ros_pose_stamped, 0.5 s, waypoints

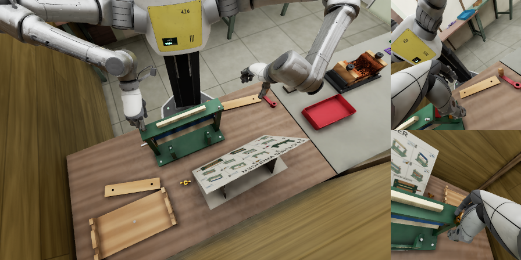R 516 -186 1065, 0 0 -100, 99 -10 0, 27, tips 14 21 134, 16 81 135, 7 47 80, -11 43 71. L 449 274 1094, 0 -1 -100, 96 27 0, 77, tips 11 -5 134, 25 -97 136, 7 -98 136, -11 -98 131. Base. Camera 896 -8 1687, -44 2 -90, 15 99 -5
right_pose: {position: {x: 0.5164, y: -0.1858, z: 1.0648}, orientation: {x: 0.742, y: 0.670, z: -0.001, w: 0.000}}
right_gripper: {position: 0.0273}
right_thumb: {thumb_x: 0.0137, thumb_y: 0.0206, thumb_z: 0.1340}
right_index: {index_x: 0.0161, index_y: 0.0811, index_z: 0.1352}
right_middle: {middle_x: 0.0069, middle_y: 0.0471, middle_z: 0.0803}
right_ring: {ring_x: -0.0108, ring_y: 0.0434, ring_z: 0.0713}
left_pose: {position: {x: 0.4493, y: 0.2745, z: 1.0940}, orientation: {x: 0.605, y: 0.796, z: -0.002, w: 0.001}}
left_gripper: {position: 0.0768}
left_thumb: {thumb_x: 0.0110, thumb_y: -0.0045, thumb_z: 0.1341}
left_index: {index_x: 0.0246, index_y: -0.0974, index_z: 0.1356}
left_middle: {middle_x: 0.0069, middle_y: -0.0977, middle_z: 0.1357}
left_ring: {ring_x: -0.0115, ring_y: -0.0982, ring_z: 0.1315}
base: {forward: 0.0000, left: 0.0000, turn_left: 0.000}

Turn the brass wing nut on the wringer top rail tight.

right_pose: {position: {x: 0.5173, y: -0.1922, z: 1.0652}, orientation: {x: 0.743, y: 0.670, z: 0.000, w: 0.001}}
right_gripper: {position: 0.0279}
right_index: {index_x: 0.0161, index_y: 0.0812, index_z: 0.1350}
right_middle: {middle_x: 0.0069, middle_y: 0.0471, middle_z: 0.0804}
right_ring: {ring_x: -0.0108, ring_y: 0.0438, ring_z: 0.0706}
left_pose: {position: {x: 0.4490, y: 0.2742, z: 1.0944}, orientation: {x: 0.605, y: 0.796, z: -0.002, w: 0.002}}
left_gripper: {position: 0.0763}
left_thumb: {thumb_x: 0.0109, thumb_y: -0.0048, thumb_z: 0.1341}
left_index: {index_x: 0.0244, index_y: -0.0977, index_z: 0.1357}
left_middle: {middle_x: 0.0069, middle_y: -0.0975, middle_z: 0.1357}
left_ring: {ring_x: -0.0115, ring_y: -0.0980, ring_z: 0.1315}
base: {forward: -0.0001, left: -0.0003, turn_left: 0.000}
